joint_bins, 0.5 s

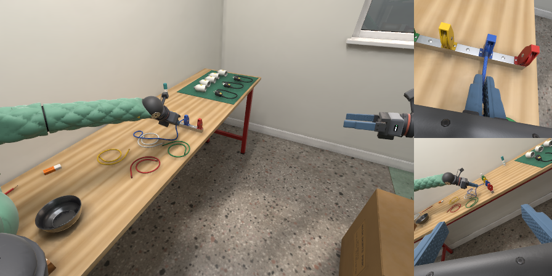R joints 51 36 -38 94 -64 59 -38, 860 -89 1065, 10 97 -20, 96 -15 -24, 110. L joints 71 76 -83 101 -125 41 41, 845 581 879, 71 0 -71, 0 -100 0, 5. Torso joints 629. Camera 141 44 1405, 72 38 -58, 46 -89 0

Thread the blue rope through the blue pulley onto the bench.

128 128 128 128 128 128 128 255 128 125 129 124 130 128 126 1 128
